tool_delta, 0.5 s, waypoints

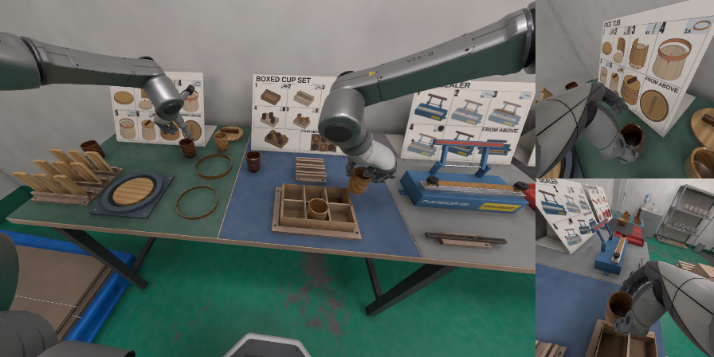R 265 356 391, 9 95 31, 96 0 -27, 48, tips 13 16 134, 26 81 135, 7 80 135, -11 45 61. L -332 385 657, 17 93 32, 88 0 -47, 76, tips 11 -5 134, 26 -97 136, 7 -97 136, -11 -43 71. Base. Head 6 43. Camera 495, 0 69 72, 100 0 0

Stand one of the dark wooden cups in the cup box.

R488454481502500496485t500514498i500493499m500492498r500502499 L500500500500500500501t500501500i500500500m500500500r500500500 B500500500
